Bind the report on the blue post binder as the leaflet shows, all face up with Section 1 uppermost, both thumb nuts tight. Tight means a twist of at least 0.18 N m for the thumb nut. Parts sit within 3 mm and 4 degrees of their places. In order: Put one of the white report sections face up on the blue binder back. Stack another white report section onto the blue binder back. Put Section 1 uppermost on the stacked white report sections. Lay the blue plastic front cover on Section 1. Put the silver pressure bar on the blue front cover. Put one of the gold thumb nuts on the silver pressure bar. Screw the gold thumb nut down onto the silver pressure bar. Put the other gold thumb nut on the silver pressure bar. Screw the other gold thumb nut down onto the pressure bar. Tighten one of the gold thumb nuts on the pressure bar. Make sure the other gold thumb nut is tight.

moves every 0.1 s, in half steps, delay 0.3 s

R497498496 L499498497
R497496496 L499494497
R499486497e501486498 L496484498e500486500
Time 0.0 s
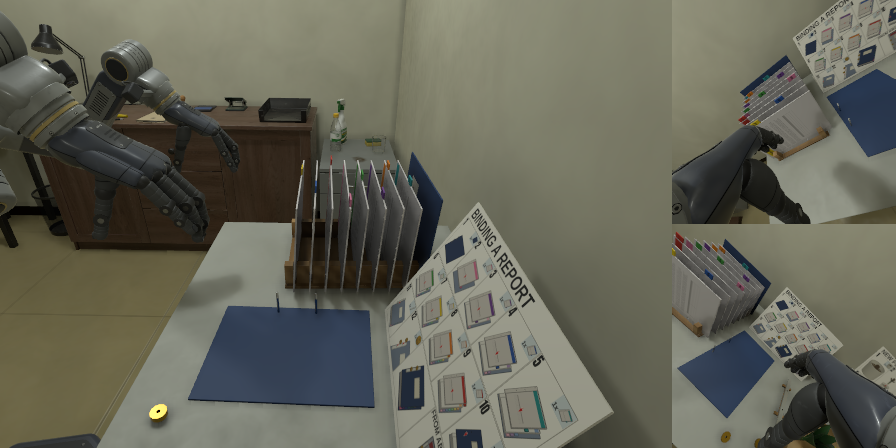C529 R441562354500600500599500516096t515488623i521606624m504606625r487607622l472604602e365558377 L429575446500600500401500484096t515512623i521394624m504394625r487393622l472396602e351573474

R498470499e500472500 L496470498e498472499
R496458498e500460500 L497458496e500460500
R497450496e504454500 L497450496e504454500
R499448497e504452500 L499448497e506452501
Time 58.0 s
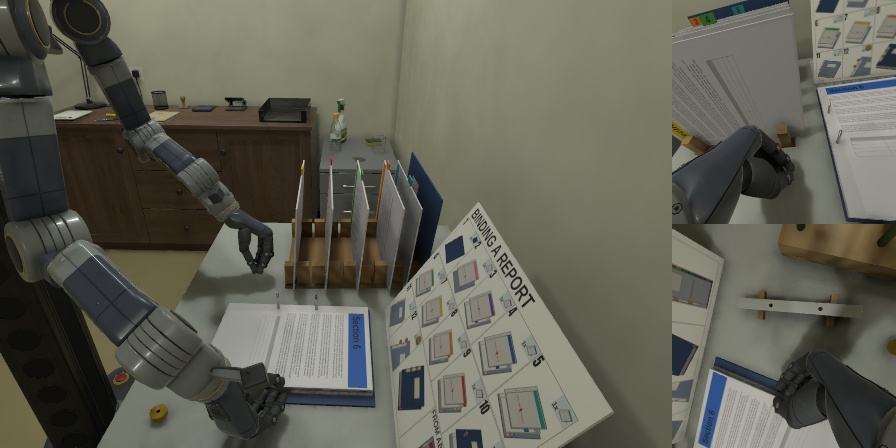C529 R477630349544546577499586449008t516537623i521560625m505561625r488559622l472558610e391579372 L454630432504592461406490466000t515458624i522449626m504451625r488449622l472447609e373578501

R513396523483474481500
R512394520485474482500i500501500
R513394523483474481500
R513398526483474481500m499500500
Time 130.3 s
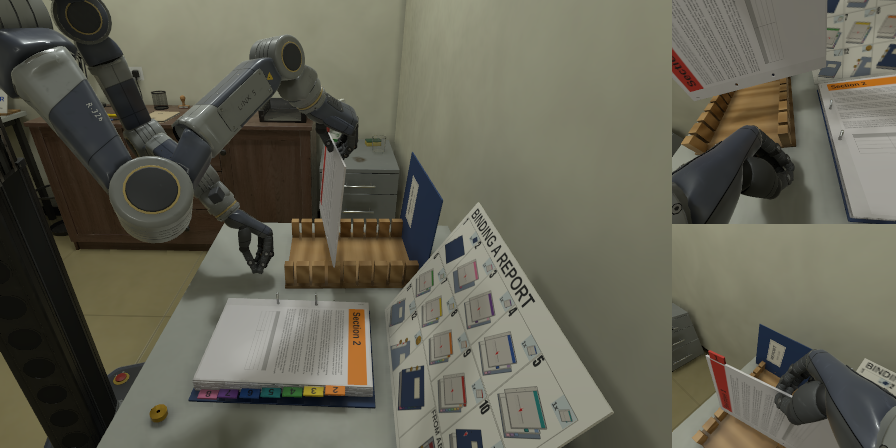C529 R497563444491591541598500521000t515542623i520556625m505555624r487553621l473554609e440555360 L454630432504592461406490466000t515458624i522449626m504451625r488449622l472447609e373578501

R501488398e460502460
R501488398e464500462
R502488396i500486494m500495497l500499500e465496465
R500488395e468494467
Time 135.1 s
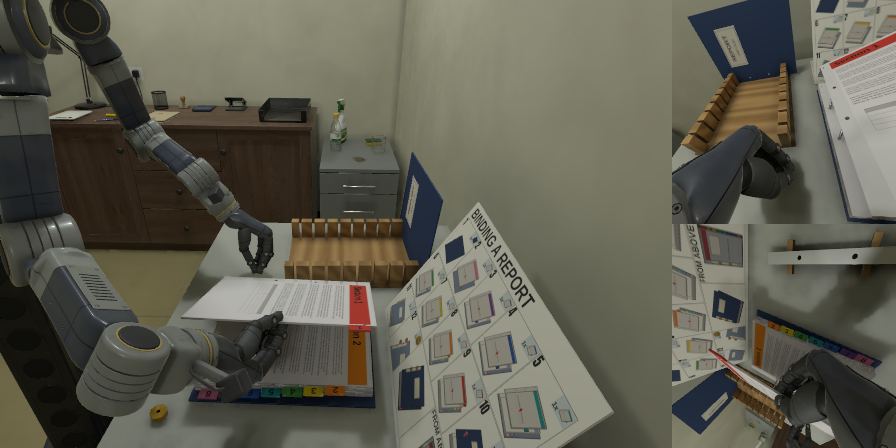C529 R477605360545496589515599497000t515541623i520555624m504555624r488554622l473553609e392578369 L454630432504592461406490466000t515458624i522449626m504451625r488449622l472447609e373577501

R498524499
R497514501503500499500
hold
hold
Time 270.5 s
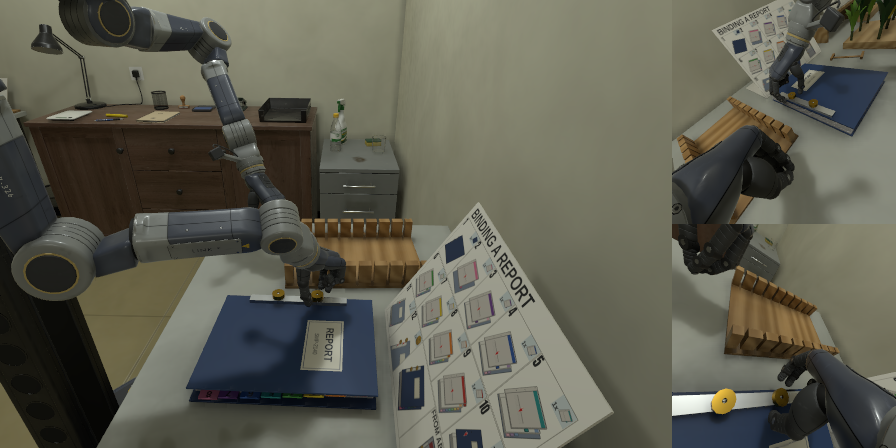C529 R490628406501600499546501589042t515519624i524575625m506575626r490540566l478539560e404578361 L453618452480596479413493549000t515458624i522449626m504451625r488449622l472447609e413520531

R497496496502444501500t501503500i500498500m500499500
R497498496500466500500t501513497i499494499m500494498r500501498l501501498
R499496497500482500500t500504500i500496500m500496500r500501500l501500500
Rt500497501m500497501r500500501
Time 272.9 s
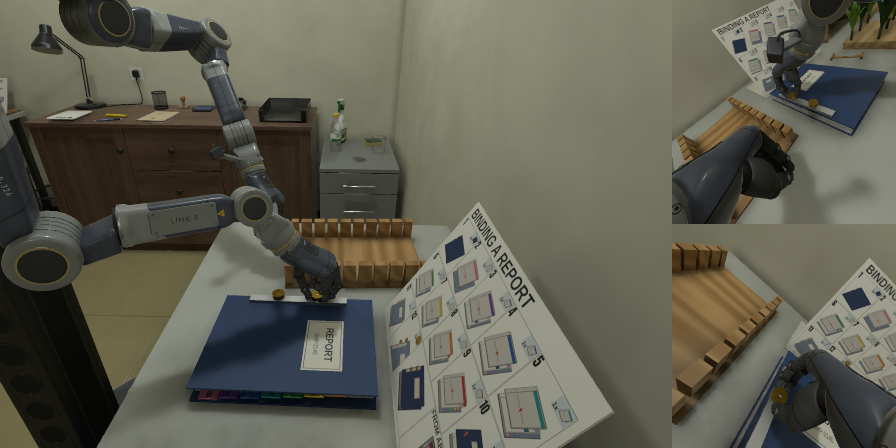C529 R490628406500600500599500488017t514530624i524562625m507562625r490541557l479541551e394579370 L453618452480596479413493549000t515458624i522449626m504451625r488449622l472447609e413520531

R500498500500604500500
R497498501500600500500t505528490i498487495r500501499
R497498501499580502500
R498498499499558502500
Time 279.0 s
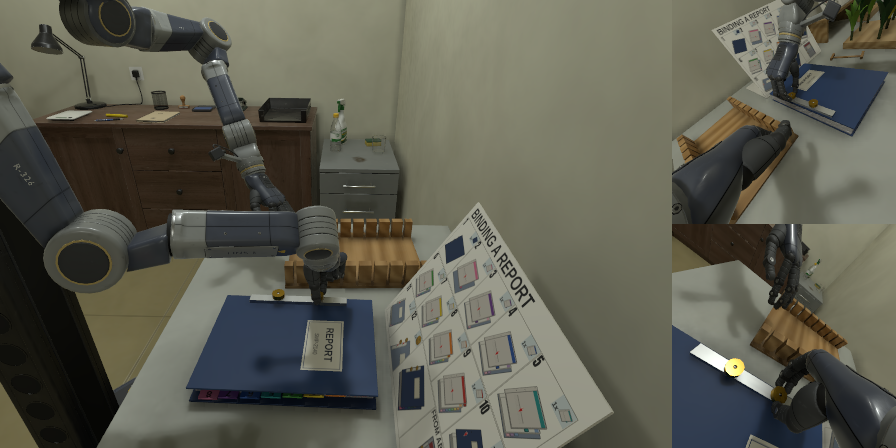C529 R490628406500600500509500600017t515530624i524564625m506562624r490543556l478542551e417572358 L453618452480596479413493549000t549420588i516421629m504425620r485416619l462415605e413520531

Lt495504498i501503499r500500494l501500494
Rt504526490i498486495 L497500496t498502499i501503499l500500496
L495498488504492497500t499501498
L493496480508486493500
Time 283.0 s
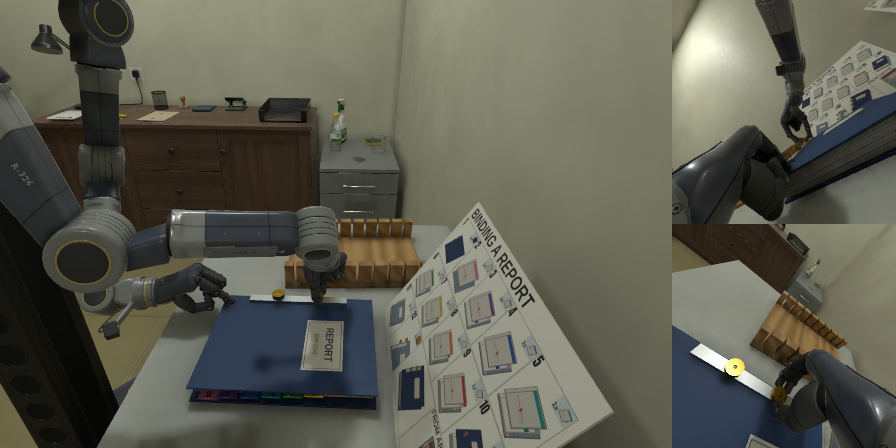C529 R490628406501600500509500600017t515531624i524564625m506562624r490543556l478542551e418572359 L443633405581558512443582490000t521456580i516446626m506457574r490460566l478461560e368579455

R497500501500544500500
R497500501500566500500 Li502512496
R497500501500584500500 Li502511496
R497500501500590500500 Li502512496
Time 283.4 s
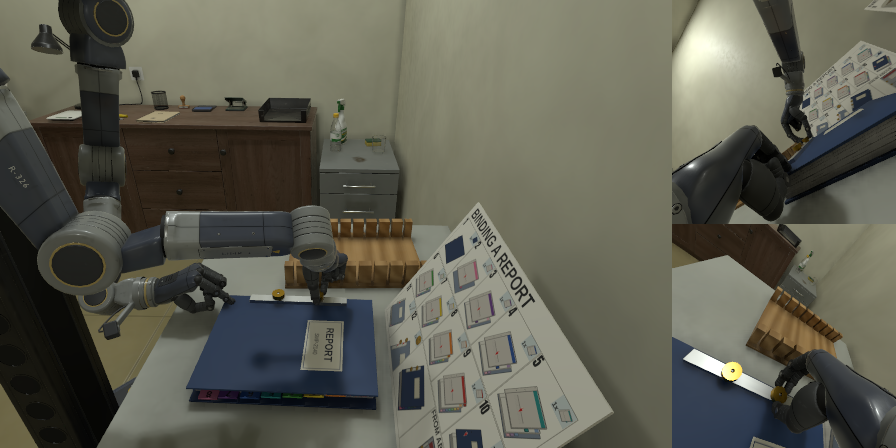C529 R490628406500600500520500598017t514531624i524563625m506562625r490543556l478542551e415574359 L443633405581558512443582490000t521456580i516447626m506457574r490460566l478461560e368579455

R498500504500590500500t508526490
R498498504500588500500e455508523
R499498502498588499500e467504535 Li502514495
R500500500498588499500e485500535 Li503515495
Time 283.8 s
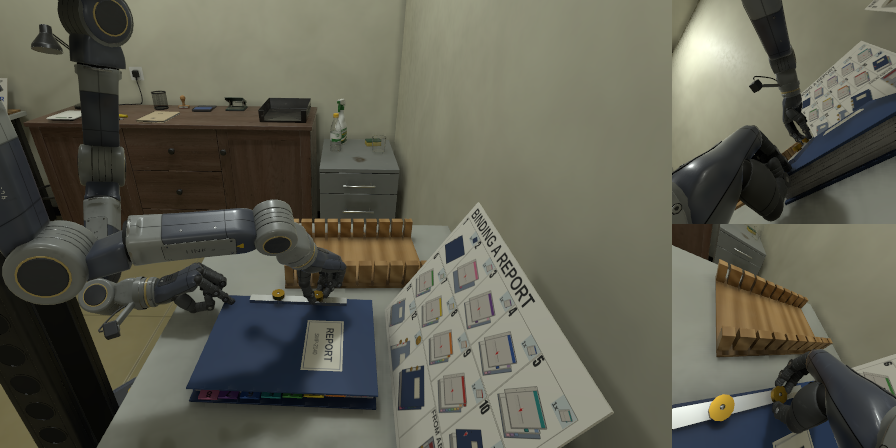C529 R490628405500600500576500564017t513531624i524563625m506562625r490543556l478542551e398579361 L443633405581558512443582490000t521456580i516447626m506457574r490460566l478461560e368579455

R500500500498590499500m499488495 L503510504i503515494
R500500500498592499500 Li503516494
R503500499498592499500
R503498499500576500500 Li498516493
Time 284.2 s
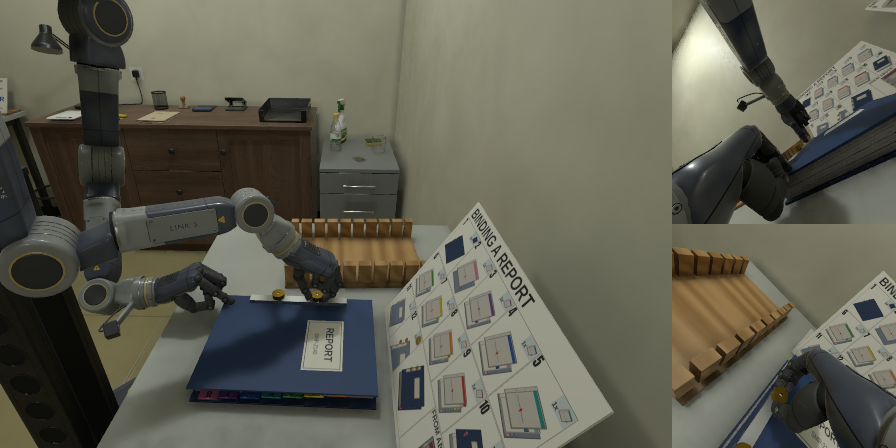C529 R489628406499600500600501504017t516531624i524563625m506563625r490543556l478542551e395579368 L443633405581558513443582490000t521456580i518449626m506457574r490460566l478461560e368579455

R501498498501558498500 Li495515493
R501498498498538499500 Li494515493
R501498498498522499500
R500498496500512500500
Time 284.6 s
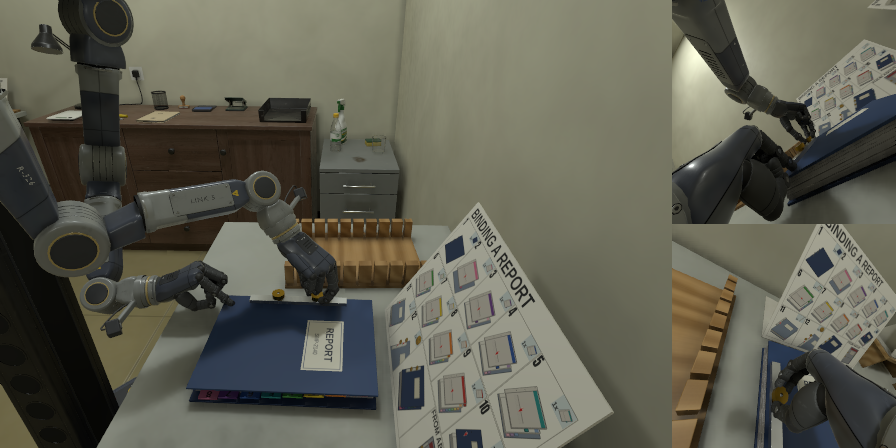C529 R489628406500600500584500446016t515531624i524562625m506563625r490543556l478542551e402576376 L444633406581557513444582489000t521456580i525451625m506457574r490460566l478461560e368579456

Li504517493
hold
Li504518492
Li505519492
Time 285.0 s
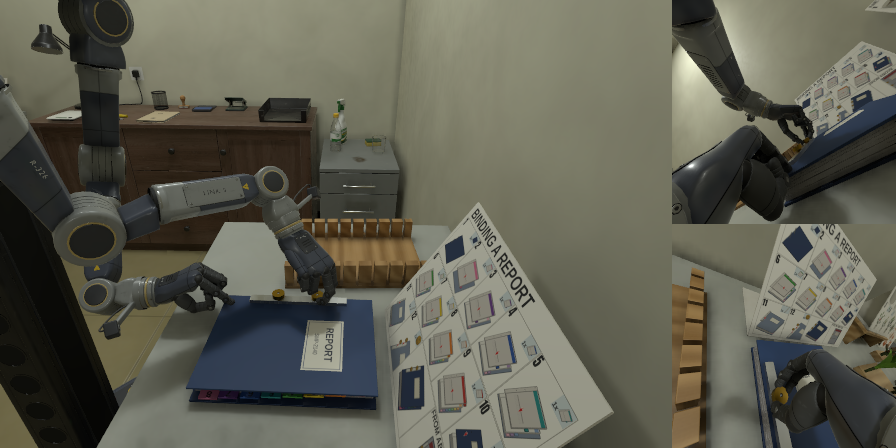C529 R489628406500600500575500434016t516531624i524562625m506563625r490543556l478542551e404575378 L443633405581558512443582490000t521456580i517449625m506457574r490460566l478461560e368579455

R501498498500512500500
R501498498500528500500 Li505519492
R501498498500550500500 Li505519492
R501498498500570500500
R499498497500564500500
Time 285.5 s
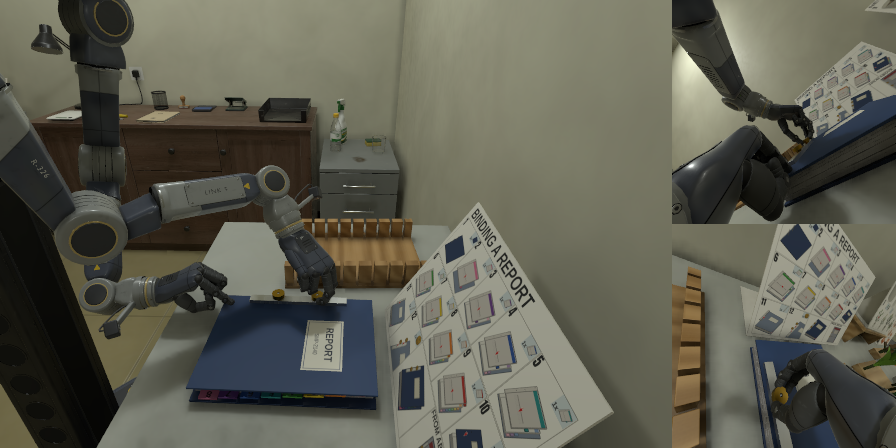C529 R489628406500600500572500431016t516531624i524562625m506562625r490543556l478542551e405575379 L444633405581558512443582490000t521456580i517450625m506457574r490460566l478461560e368579455

R499498497498546499500
R499498497500528500500
hold
hold
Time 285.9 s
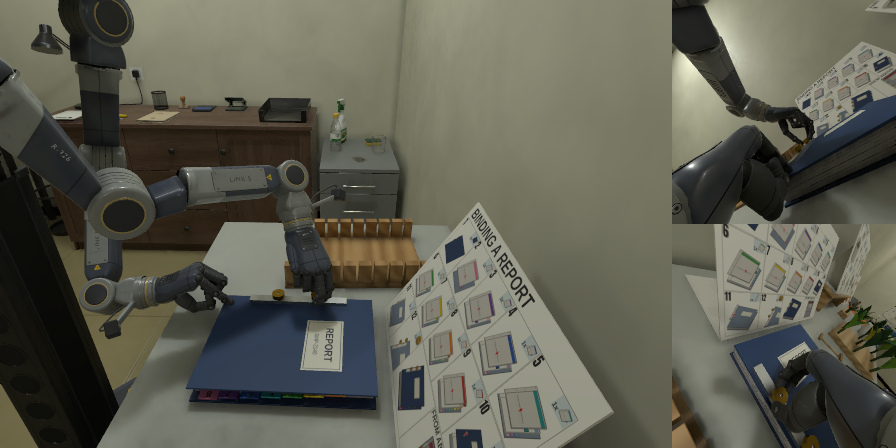C529 R490628406500600500533500406016t515531624i524562625m506563625r490543556l478542551e415567390 L444633405581558512443582490000t521456580i517451625m506457574r490460566l478461560e368579455

Rt506522492i497489496m500490495
Rt503510497i498495498m500496498
Rt500499500i500501500m500501500
Rt500499500i501502500m500502500
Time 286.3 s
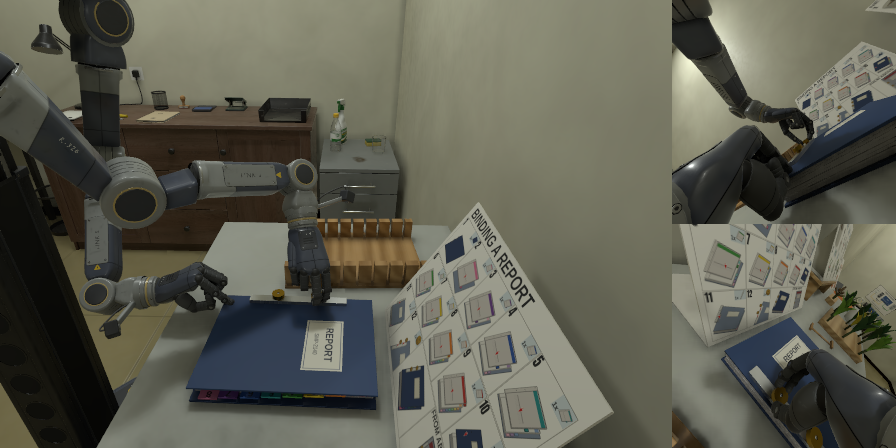C529 R490628406500600500526500403017t515530624i524562625m506563625r490543556l478542551e416566391 L444633405581558512443582490000t521456580i517451625m506457574r490460566l478461560e368579455

Rt500498500i501503500m500503500
Rt501497500i500504500m500504500
Rt501490500i500510501m500510501r500498503l500499501
Ri499509500r500497504l501498505
Rt500494500r500498507l500499504
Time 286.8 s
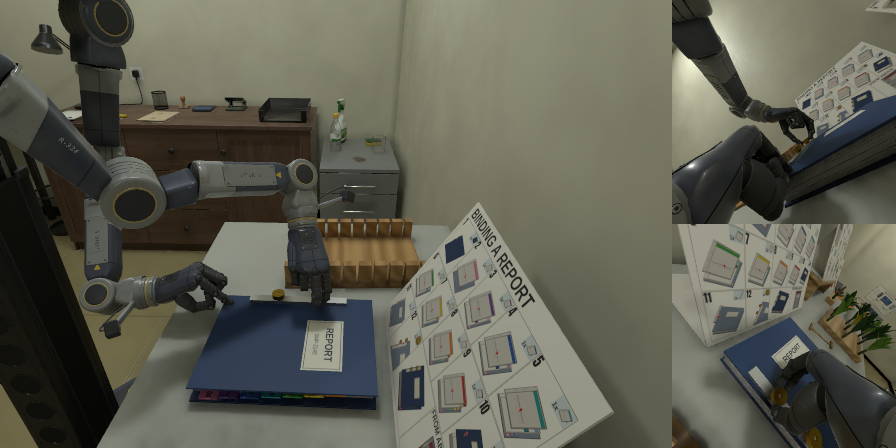C529 R489628406500600500526500403023t514527624i525565625m506566625r490543556l478542551e416566391 L444633405581557512443582490000t521456580i517451625m506457574r490460566l478461560e368579455

Rl500499503
Ri500501500r500499503l500500502
Rr500500502
R500498500r500500502l501500502
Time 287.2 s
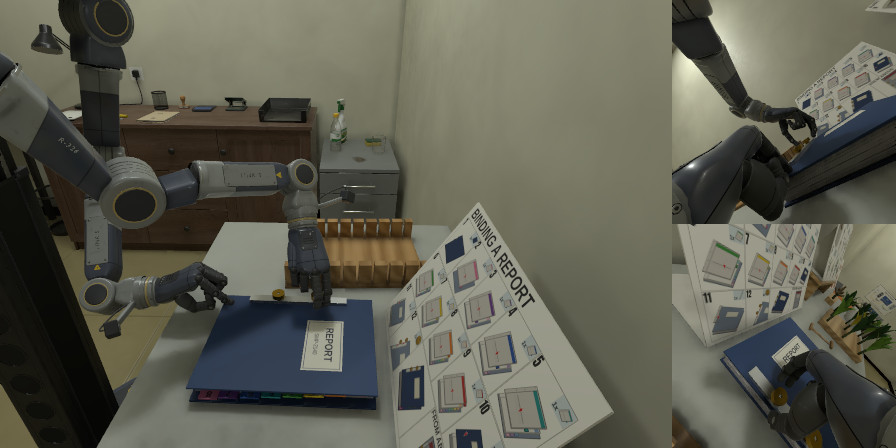C529 R490628406500600500526500403041t515518624i524574625m506575626r490540563l478540556e416566391 L444633405581557512443582490000t521456580i517451625m506457574r490460566l478461560e368579455

R500496500498492499500r500500502
R498496499498480499500l500500502
R497496501498462499500r500500501 Li504517492
R497496501496446498500l500500501
R498498499495426497500 Li505518491
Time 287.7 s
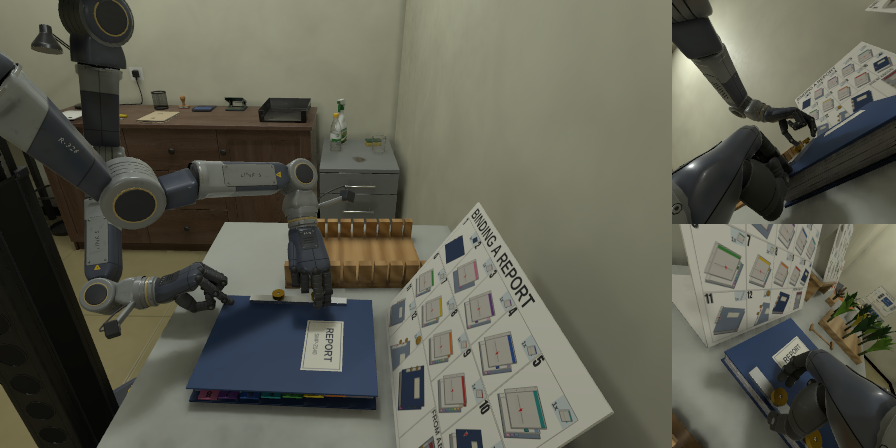C529 R490627406500600500530500405042t515518624i524575625m506575626r490540565l479540558e415567389 L444633405581557512443582490000t521456580i517451625m506457574r490460566l478461560e368579455

R498500499494410494500 Li505519491
R497500501495404493500
R496500500497404494500
R496500498499410493500 Li505520491
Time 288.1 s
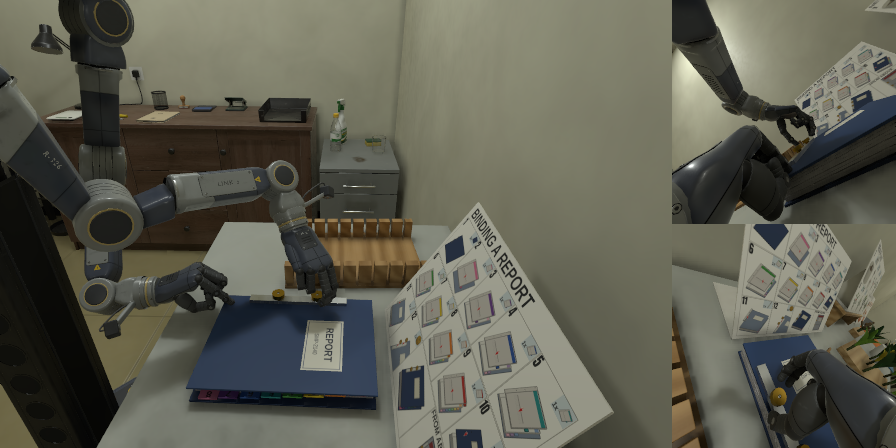C529 R490627406502600498564497424042t515518624i524575625m506575626r490540566l478540559e407573382 L444633405581558512443582490000t521456580i517450625m506457574r490460566l478461560e368579455

R499500497501418494500
R498498499501426494500t500505500i500496500m501495499
R499498497502432492500e481504472
R499500497503438495500t500505500i500496500m500496500
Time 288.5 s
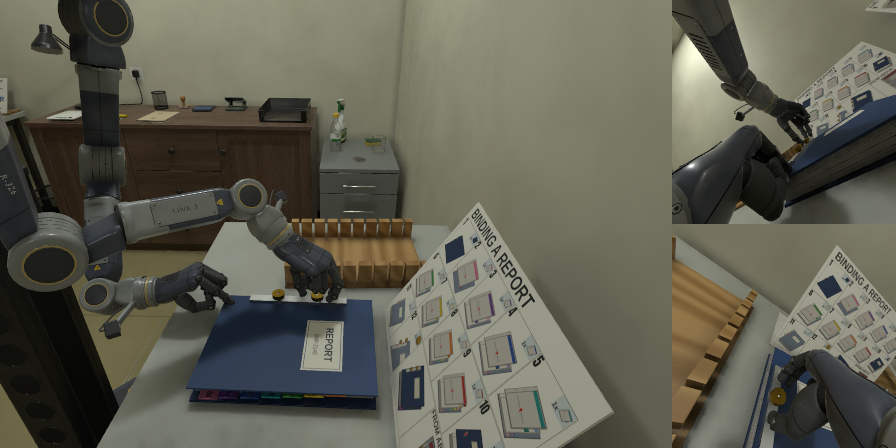C529 R489627406508600498599492485042t515518624i524575625m506575626r490540566l478540559e393579367 L444633405581558512443582490000t521456580i517450625m506457574r490460566l478461560e368579455

R502500496505440496500t500502500i499500500m500499500 Li506521490
R501502498505438496500t501511498i499496499m500495499r500500498l501500499
R502502496503440495500t500503500i500499500m500498500r500501500l501500500
R501502498502452496500t501512497i500494499m500494498r500501498l500500499 Li506521490
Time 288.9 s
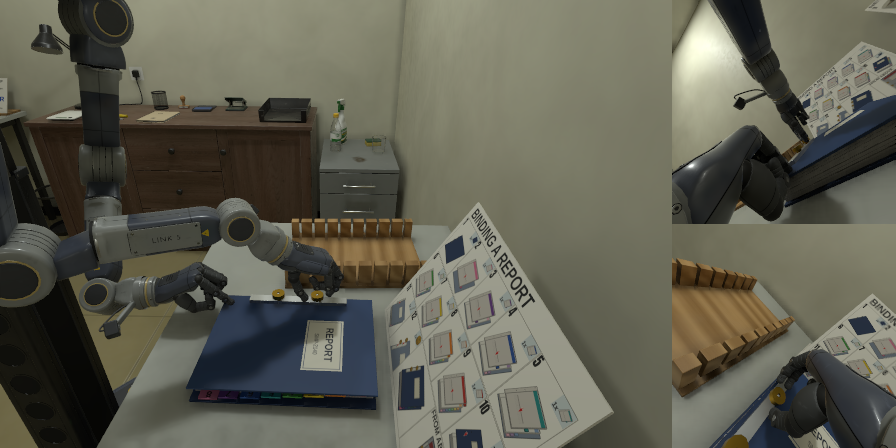C529 R489627405512599504592487537033t515522624i524571625m506570625r490540566l478540559e389580361 L444633405581558512443582490000t521456580i517450625m506457574r490460566l478461560e368579455

R500502500504468497500t499496501i501498501m500498501r500500501l500499501
R500502500503484499500i500498501m500497501 Li506522490
Ri500498501m500497501l500500501
Rt500498500i500495500m500495500
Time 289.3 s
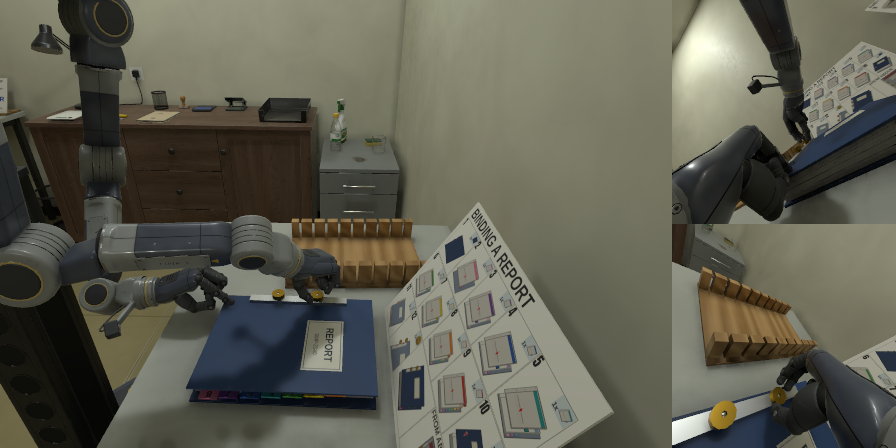C529 R489627405512599512568483572023t516529624i523568625m506566624r490541565l479540559e393580361 L444633405581557512443582490000t521456580i517451625m506457574r490460566l478461560e368579455

Ri500494500m500495500
Rt500502500i500499500m500499500
Rt501513497i499495498m500495497r500500498l500500499
Rt502523494i498490496m499490495r500500497l501500497
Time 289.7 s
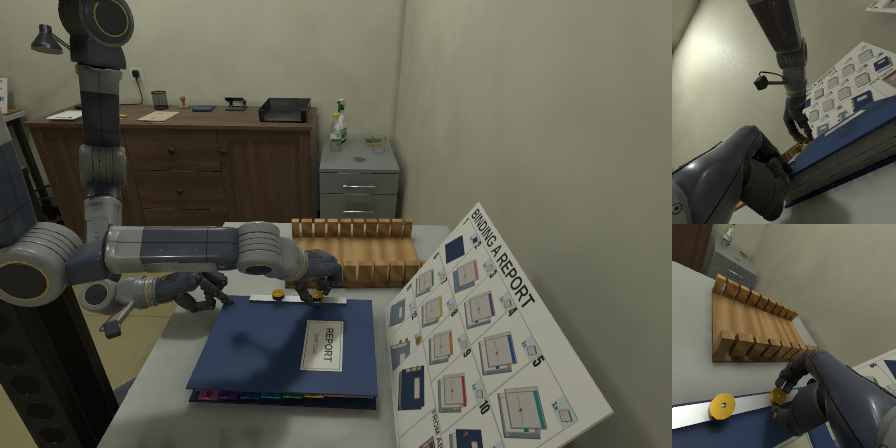C529 R490627406511598514562482576023t515524624i524563626m506562626r490540566l479539560e395580361 L444632405581557512443582490000t521456580i517452625m506457574r490460566l478461560e368579455

Rt503527491i498486495m499487494r500500497
Rr500500497l501501497
Rt502526491i498485495m499486494r500500497
Rr500500497l500500498 Li506520490
Rr500500497l500500498
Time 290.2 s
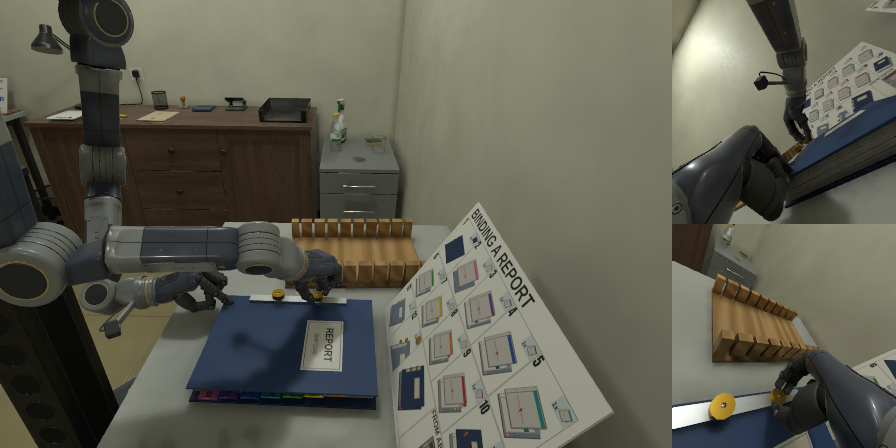C529 R490627405511598514562482576017t515529624i524562625m506561625r490540563l479539557e395580361 L444632405581557512443582490000t521456580i517452625m506457574r490460566l478461560e368579456

hold
Rt502526490m500489495r500501497l500501498
R498502499500502500500
R498502499500512500500 Li506521490
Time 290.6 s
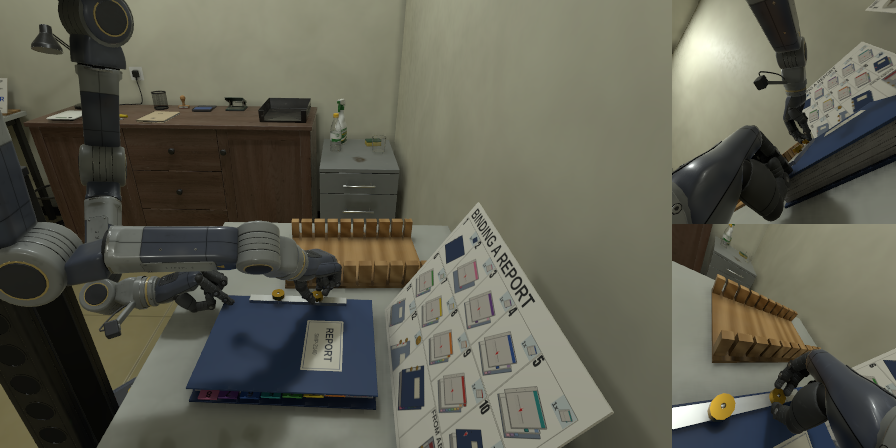C529 R490627405511598514562482576016t515529624i524561625m505559624r490540560l479540554e395580361 L444632405581557512443582490000t521456580i517452625m506457574r490460566l478461560e368579455

R497502501497524501500r499501499l500501498
R497504501497532501500 Li506522489
R497504501500536500500
R497504501500536500500t505525490m501488495r500502499
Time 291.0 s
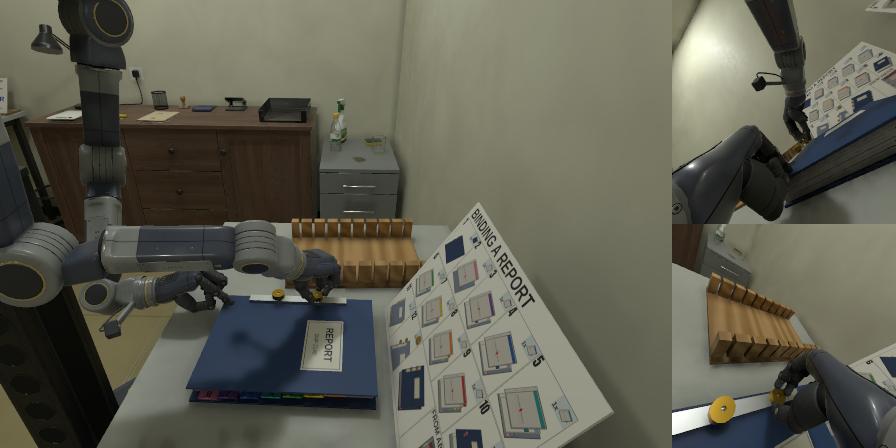C529 R490627405512598513567482572015t514530624i524561625m505559624r490541557l479541552e394580361 L444633405581557512443582490000t521456580i517451625m506457574r490460566l478461560e368579455

R500504500499536502500
R499506502499538502500
R498506504499538502500t508524491i497491497m499486493
R499508502499536502500
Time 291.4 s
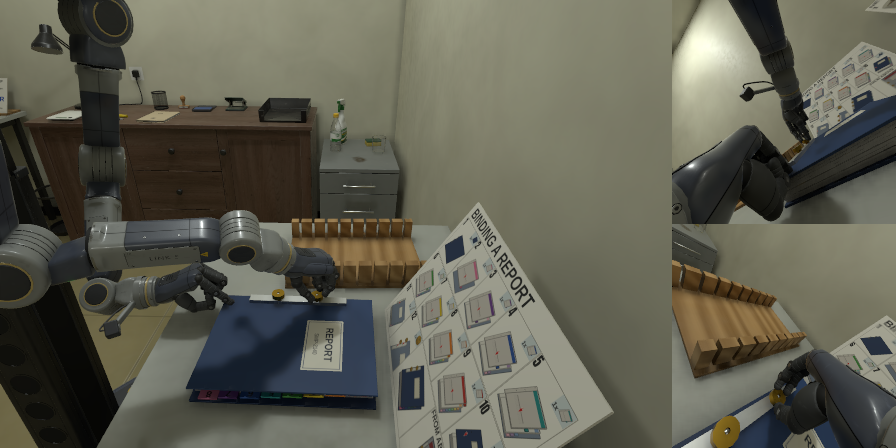C529 R489627405515598510583482552012t511531623i524557624m506560625r490543556l478542551e388580361 L444632405581557512443582490000t521456580i517452625m506457574r490460566l478461560e368579455

R499508502499536502500t508521493m499488494
R498510504499536502500 Li506522489
R499510502500538500500
R499510502500538500500
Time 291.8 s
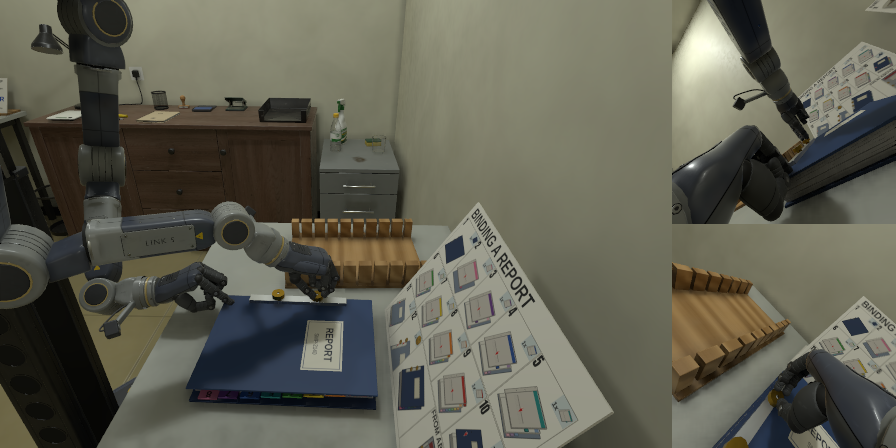C529 R489626405517598505595483527006t510537621i523558625m506559625r490543556l478542551e386580361 L444632405581557512444582490000t521456580i517452625m506457574r490460566l478461560e368579455

R499510502500538500500 Li506523489
R500510500500538500500
R499510502500536500500
R499510502502536501500 Li506521489
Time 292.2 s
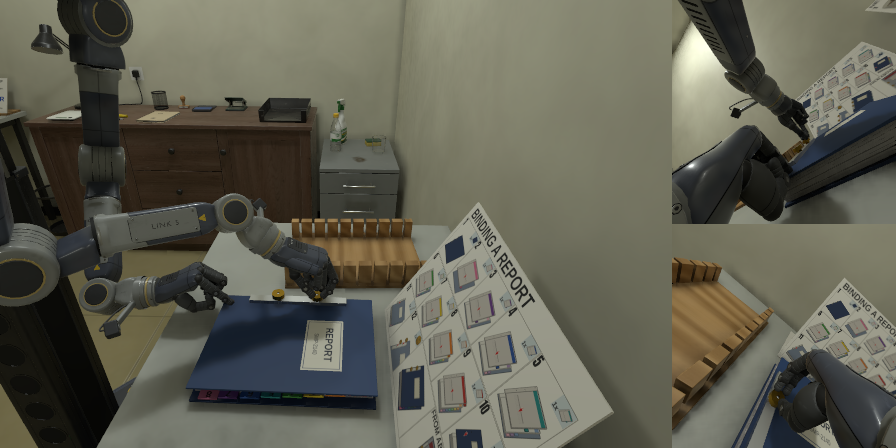C529 R489626406518598500598482501006t508537621i523557624m506560625r490543556l478542551e388580362 L444632405581557512444582490000t521456580i517452625m506457574r490460566l478461560e368579455

R499510502501538503500 Li506522489
R499510502499538502500
R499510502499538502500 Li506522489
R499510502502538501500
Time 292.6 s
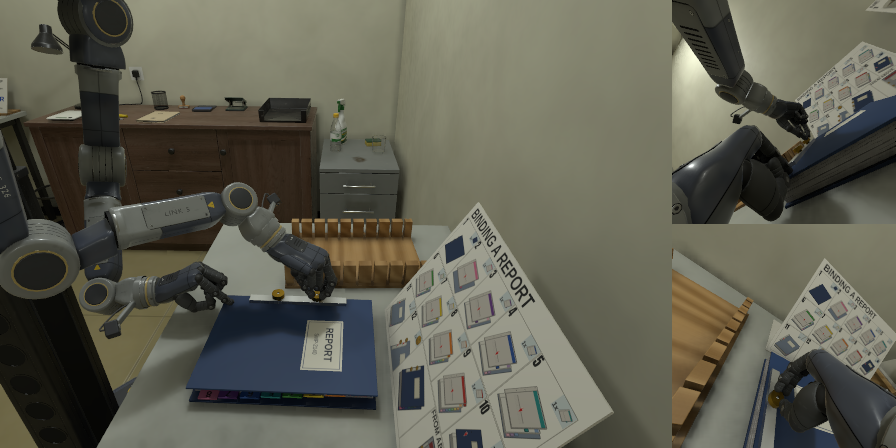C529 R489626406517598496595482474005t506538621i523556624m506559625r490543556l478542551e393580364 L444632405581557512444582490000t521456580i517452625m506457574r490460566l478461560e368579455

R499510502502538501500
R497510501499538502500
R497510501499536502500
R497508501501534503500
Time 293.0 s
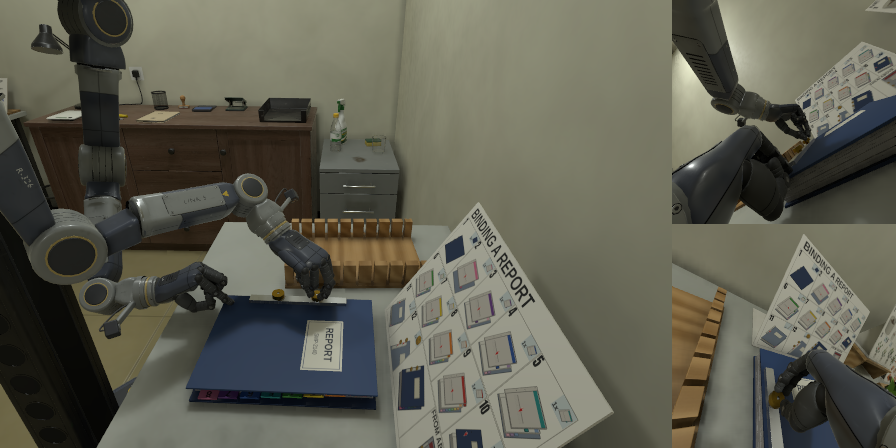C529 R490626406515598491582482446004t504538621i523556624m506559625r490543556l478542551e401577372 L444632405581557512444582490000t521456580i517452625m506457574r490460566l478461560e368579455

R497508501501530503500
R497508501502518501500 Li506522488
R497508501502508501500
hold
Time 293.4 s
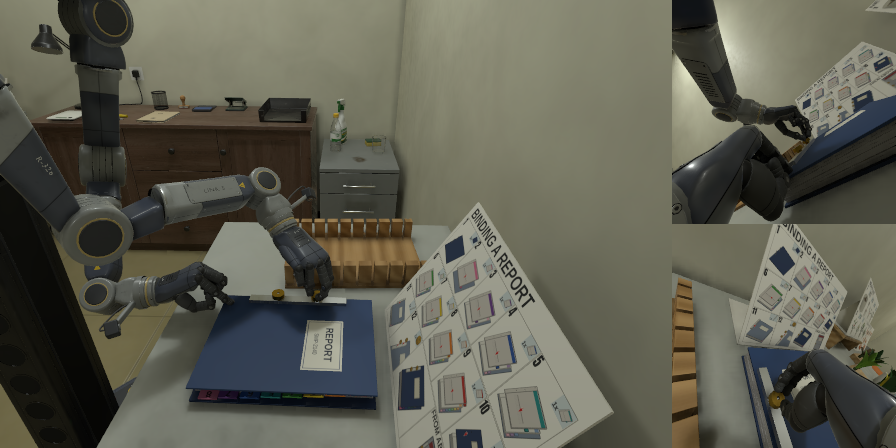C529 R490626406512598487566482428004t504538621i523556624m506559625r490543556l478542551e408574379 L444632405581557512443582490000t521456580i517452625m506457574r490460566l478461560e368579455

Li507523487
R497506501t512516495i499493497
R497496501t512512497i499496498m499491496r500499502l500499501
R497484501t511503501i500501500m500497498r500499504l501498505 Li506523488
R499472502t510496503i500504501m500501500r500496507l501498507
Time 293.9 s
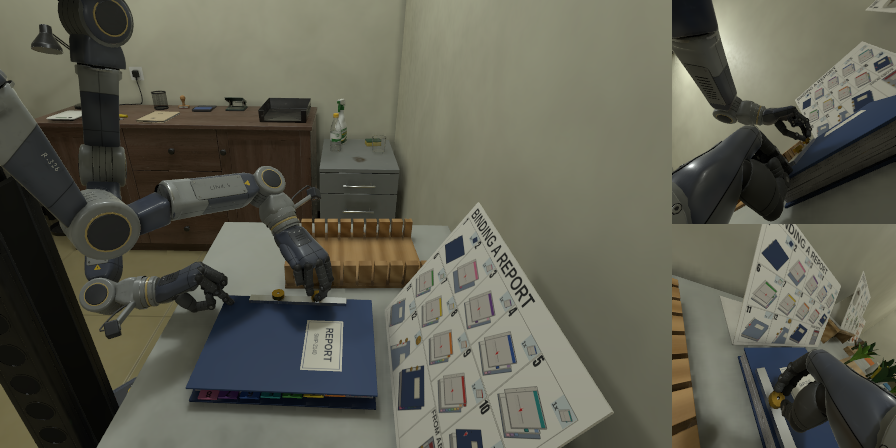C529 R490626406512598487564482426004t504538621i523556624m506559625r490543556l478542551e408574379 L444632405581557512444582490000t521456580i517452624m506457574r490460566l478461560e368579455

R503466506t508495503m500505502r500498507l501499506
R501482503t503495502m500504502
Rr500500502l500500502
Rr500500502
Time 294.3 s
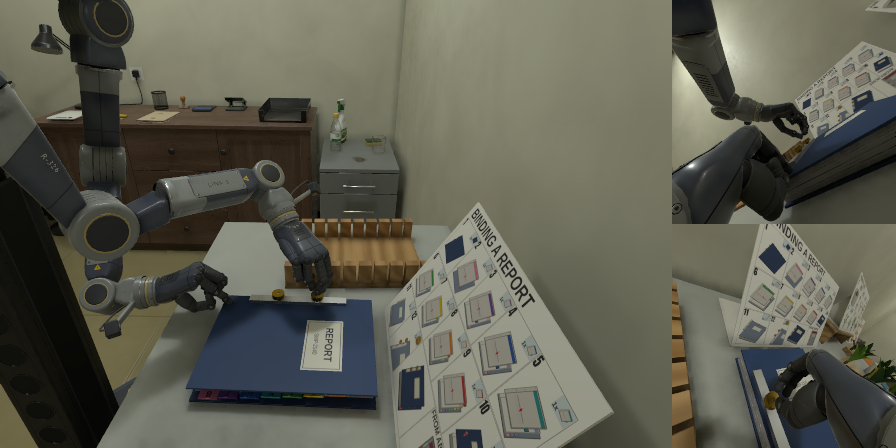C529 R489622406511598487564483425006t514537623i523558624m506558624r490540562l479539556e408574379 L444632405581557512443582490000t521456580i517452624m506457574r490460566l478461560e368579456

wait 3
Li507524488
R499502502
Li506523488
Li506522489
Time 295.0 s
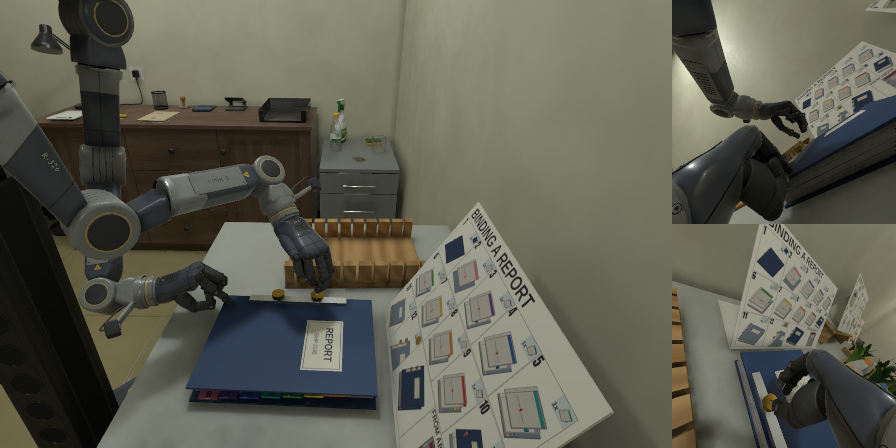C529 R489621406511598487564483425012t516533624i523560625m506560625r490540566l479539559e408574379 L444632405581557512443582490000t521456580i517452624m506457574r490460566l478461560e368579456

hold
Li506521489
Rt499491500i500509501m500509500
Rt499485500i500515501m500515500
R498498499t500487500i500513500
hold
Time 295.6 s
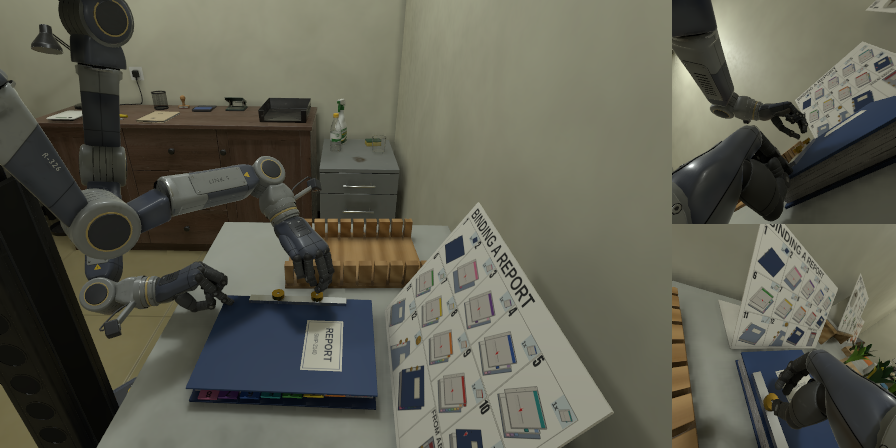C529 R489621406511598487564483425012t515533624i523560625m506561625r490540566l479539559e408574379 L444632405581557512444582490000t521456580i517453624m506457574r490460566l478461560e368579456

hold
Li506521489
hold
hold
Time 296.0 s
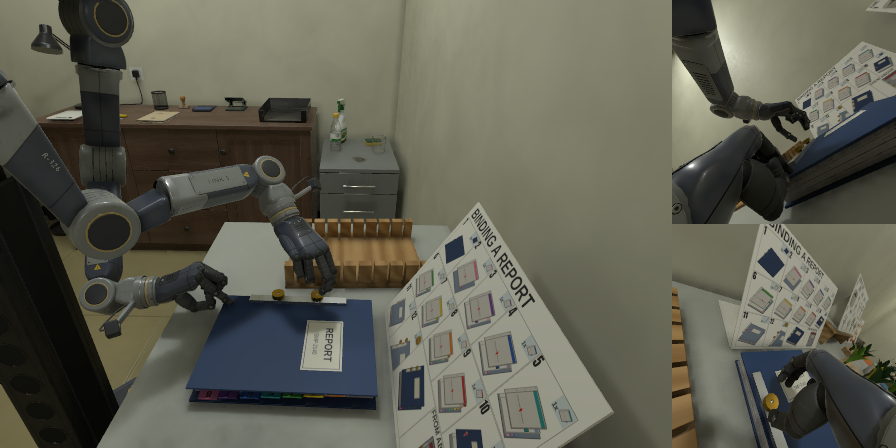C529 R489621406511598487564483425040t515519625i523575625m506575625r490540566l479539559e408574379 L444632405581557512444582490000t521456580i517453624m506457574r490460566l478461560e368579456

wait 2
R500498500500494500500
R498498499500486500500
R498500499500476500500
R498500499500466500500
R498500499500458500500
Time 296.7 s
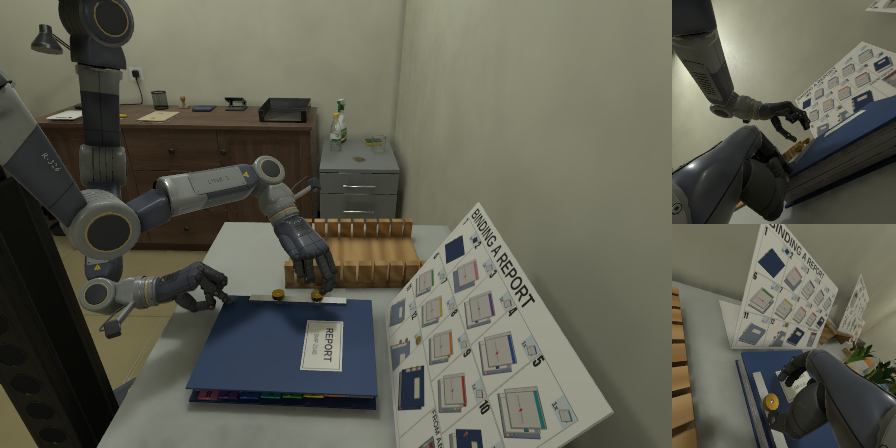C529 R489621406512598487567483427042t515518625i523575625m506575625r490540566l479539559e407575378 L444632405581557512443582490000t521456580i517452624m506457574r490460566l478461560e368579456

R496500498500450500500 Li505521490
R497500496501446498500
R499500497501444498500
R498500499500444500500 Li505520490
